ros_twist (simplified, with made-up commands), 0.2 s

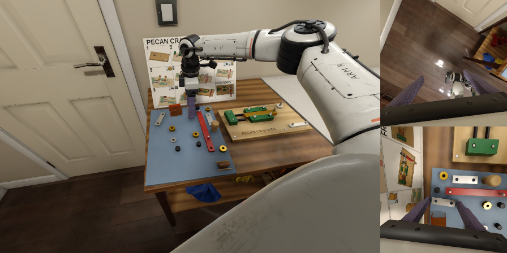R 580 -290 29, 0 0 -100, -91 42 0, 88. L 347 349 190, 0 0 -100, 33 -94 0, 128. Base. Head -29 46. Camera 140 -40 438, 61 -34 -72, -49 -87 0

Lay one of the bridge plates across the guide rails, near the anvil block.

right_twist: {linear: {x: 0.002, y: 0.003, z: -0.034}, angular: {x: 0.00, y: 0.00, z: 0.00}}
right_gripper: {position: 0.088}
left_twist: {linear: {x: 0.000, y: 0.000, z: 0.000}, angular: {x: 0.00, y: 0.00, z: 0.00}}
left_gripper: {position: 0.128}
cmd_vel: {linear: {x: 0.000, y: 0.000}, angular: {z: 0.00}}
head: {pan: 0.00, tilt: 0.00}
